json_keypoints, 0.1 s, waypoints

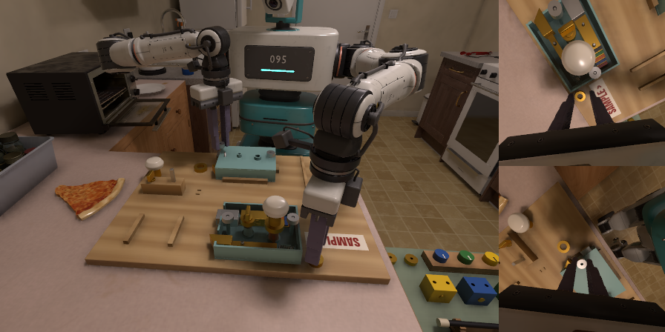R 344 -125 991, 0 0 -100, -80 60 0, 23. L 624 143 951, 0 0 -100, -97 24 0, 39. Base. Camera 968 95 1331, -83 -18 -53, -22 98 0
{"right": {"points": [343.7, -125.2, 1111.0, 360.9, -138.2, 991.1, 326.7, -112.7, 991.0]}, "left": {"points": [624.6, 143.2, 1070.9, 595.8, 150.3, 951.0, 652.7, 136.0, 950.8]}, "base": [0.0, 0.0, 0.000]}

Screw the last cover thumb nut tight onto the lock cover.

{"right": {"points": [343.7, -125.4, 1110.9, 358.7, -136.8, 991.0, 328.8, -114.3, 990.9]}, "left": {"points": [624.6, 142.5, 1070.8, 596.0, 149.9, 950.9, 652.8, 135.3, 950.8]}}
